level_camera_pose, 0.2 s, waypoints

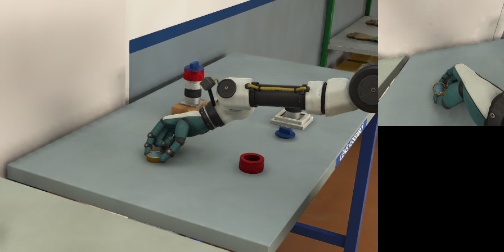R -51 560 1253, -51 67 -54, -73 0 69, 20, tips 15 23 124, 15 71 125, 6 44 72, -10 40 64, -21 39 58. Base. Camera 575, 2 36 93, 100 -4 0
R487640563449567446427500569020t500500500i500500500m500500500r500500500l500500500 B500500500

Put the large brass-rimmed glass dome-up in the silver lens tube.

R487639563449567446427500569005t501514497i502488498m500500497r500500497l501501497
